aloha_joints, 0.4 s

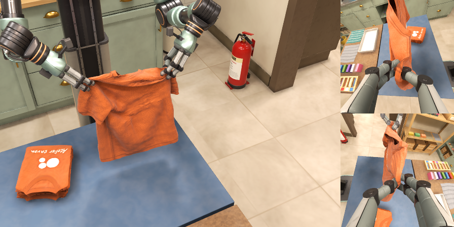R joints 29 10 101 55 -106 18, 560 -132 437, 20 67 -72, 97 -1 26, 0, tips 0 -3 145, 12 6 148, -12 3 147. L joints 26 8 98 52 -103 14, 561 125 402, 19 -67 -72, -97 0 -26, 0, tips 0 6 146, 12 -2 146, -12 -6 147. Torso joints 943. Base. Camera 1481 -276 1162, -66 30 -68, 41 91 1
[0.450, 0.145, 1.717, 0.906, -1.804, 0.241, 0.00, 0.000, 0.006, 0.146, 0.012, -0.002, 0.146, -0.012, -0.006, 0.147, 0.501, 0.175, 1.760, 0.955, -1.854, 0.319, 0.00, 0.000, -0.003, 0.145, 0.012, 0.006, 0.148, -0.012, 0.003, 0.147, 0.943, 0.000, 0.000, 0.000]

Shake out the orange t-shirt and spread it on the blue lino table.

[0.497, 0.147, 1.608, 0.886, -1.716, 0.131, 0.00, 0.000, -0.024, 0.126, 0.012, 0.020, 0.133, -0.012, 0.018, 0.133, 0.543, 0.142, 1.659, 0.897, -1.771, 0.210, 0.00, 0.000, 0.026, 0.126, 0.012, -0.020, 0.134, -0.012, -0.021, 0.133, 0.943, 0.000, 0.000, 0.000]
